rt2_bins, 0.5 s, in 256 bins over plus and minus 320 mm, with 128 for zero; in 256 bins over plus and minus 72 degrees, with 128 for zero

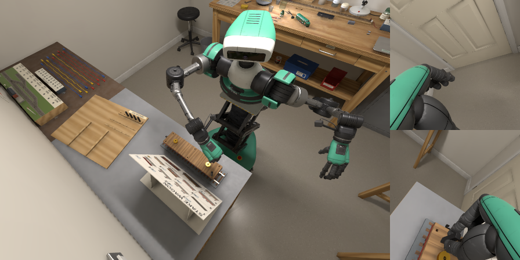R 502 141 994, -1 0 -100, 4 100 0, 0, tips 15 34 125, 16 53 126, 7 45 62, -10 43 56, -22 42 51. L 240 539 1029, 0 0 -100, -90 -43 1, 96, tips 15 12 123, 21 -106 124, 4 -106 125, -13 -107 122, -28 -104 102. Base. Camera 825 348 1826, -39 -39 -84, -65 76 -5

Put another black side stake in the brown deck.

0 126 137 118 128 128 133 254 128 128 128 128 128 128 128 128 128 128 128 128 128 128 128 128 128 128 128 128 128 0 128 128 128 128 128 128 128 128 128 128 128 128 128 128 128 128 128 128
